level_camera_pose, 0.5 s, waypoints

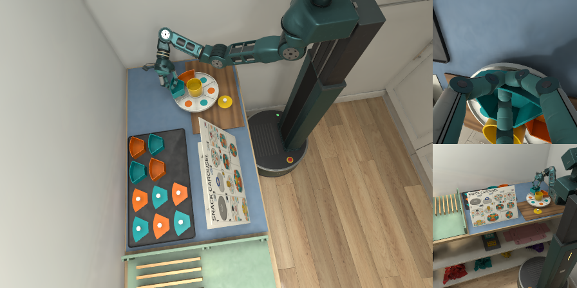R -304 1017 727, 5 93 -36, 43 30 85, 0, tips 0 -7 151, 7 4 151, -9 5 153. Base. Camera 1117, -6 93 37, 100 6 0
R424754432505593464543530585000t500500500i500500500m500500500 B500500500

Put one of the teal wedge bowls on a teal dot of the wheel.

R424756432504594465542530586003t499512493i484494490m521486484
